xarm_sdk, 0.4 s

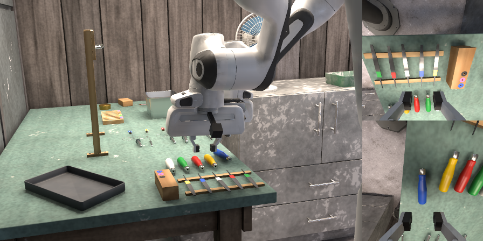R 632 -42 80, 5 9 -99, 45 89 11, 33. L 538 180 108, 2 5 -100, 64 77 5, 32. Camera -42 992 424, 61 -76 -24, -78 -62 -3
right.set_servo_cartesian([632.1, -41.7, 79.6, 173.9, 0.2, 153.1])
right.set_gripper_position(350)
left.set_servo_cartesian([538.4, 180.5, 108.2, 177.0, -0.7, 140.3])
left.set_gripper_position(340)

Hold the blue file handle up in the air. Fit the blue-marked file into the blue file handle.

right.set_servo_cartesian([632.4, -41.9, 79.4, 174.0, 0.1, 153.1])
left.set_servo_cartesian([543.8, 175.2, 77.9, 177.0, -0.1, 139.9])
left.set_gripper_position(308)
